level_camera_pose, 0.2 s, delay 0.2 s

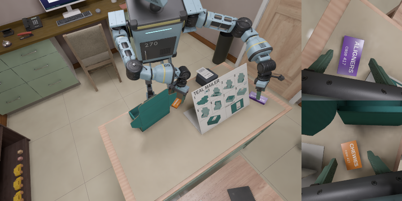R 105 857 649, -18 95 -24, -79 0 62, 75. L 670 855 651, 19 95 -24, -68 -6 -74, 89. Base. Camera 917, -8 79 60, 100 10 0
R526714412482595476421500562075 L668714413519595476432494426089 B500500500

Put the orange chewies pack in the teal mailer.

R526723412482595476421501561075 L667723413519595475432494426089
